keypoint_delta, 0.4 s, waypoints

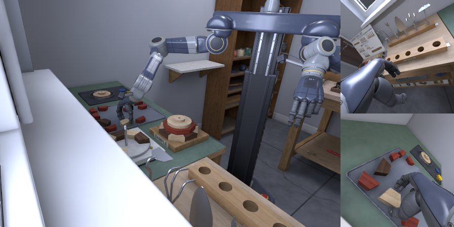R -203 498 989, 0 100 0, -77 0 64, 50, tips 15 15 124, 24 79 125, 6 79 126, -10 41 66, -21 39 59. L 415 300 640, 0 100 0, 50 0 87, 52, tips 15 -14 124, 24 -80 125, 7 -80 125, -10 -40 66, -22 -39 60. Base. Camera 533, 2 42 91, 100 -4 0

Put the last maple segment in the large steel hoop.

R501506500495500503503499496t500505500i500496500m500495500r500500500l500500500 L500500500498500496503500504t500500500i500500500m500500500r500499500l500500501 B500500500
